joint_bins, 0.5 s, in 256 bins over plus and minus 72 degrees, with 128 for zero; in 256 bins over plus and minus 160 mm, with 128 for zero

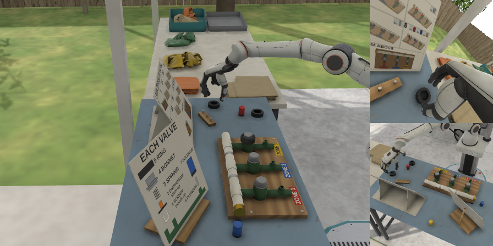R joints 36 63 39 -16 49 -8, 779 -501 913, -1 0 -100, 78 -63 -1, 67, tips 21 22 176, 34 111 178, 9 111 178, -14 57 94, -30 56 84. Torso joints 503. Base. Camera 887 1140 1723, 2 -86 -51, -100 -2 -1

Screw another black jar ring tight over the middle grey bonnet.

128 129 129 128 126 129 127 128 128 128 128 128 128 128 128 128 128 128 128 128 128 128 128 128 128 128
